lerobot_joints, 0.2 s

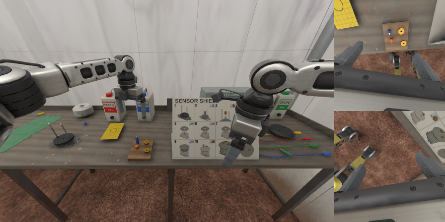R joints 125 49 -111 117 112 -80 3, 382 -169 217, 4 7 -100, 87 -50 0, 110. L joints 107 25 -102 57 106 -94 16, 574 195 217, 0 0 -100, -26 -97 0, 110. Torso joints 421. Base. Camera 131 6 471, 87 5 -48, 6 -100 0
{"right_j1.pos": 125.2, "right_j2.pos": 48.6, "right_j3.pos": -111.3, "right_j4.pos": 117.1, "right_j5.pos": 112.5, "right_j6.pos": -80.5, "right_j7.pos": 3.2, "right_grip.pos": 100, "left_j1.pos": 106.5, "left_j2.pos": 24.5, "left_j3.pos": -102.2, "left_j4.pos": 56.8, "left_j5.pos": 105.6, "left_j6.pos": -94.0, "left_j7.pos": 16.4, "left_grip.pos": 100, "t1.pos": 421.1, "forward.pos": 0.0, "left.pos": 0.0, "turn_left.pos": 0.0}

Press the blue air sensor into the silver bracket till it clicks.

{"right_j1.pos": 125.2, "right_j2.pos": 48.6, "right_j3.pos": -111.3, "right_j4.pos": 117.2, "right_j5.pos": 112.4, "right_j6.pos": -80.4, "right_j7.pos": 3.3, "right_grip.pos": 100, "left_j1.pos": 106.5, "left_j2.pos": 24.5, "left_j3.pos": -102.2, "left_j4.pos": 56.7, "left_j5.pos": 105.6, "left_j6.pos": -94.0, "left_j7.pos": 16.3, "left_grip.pos": 100, "t1.pos": 421.1, "forward.pos": 0.0, "left.pos": 0.0, "turn_left.pos": 0.0}
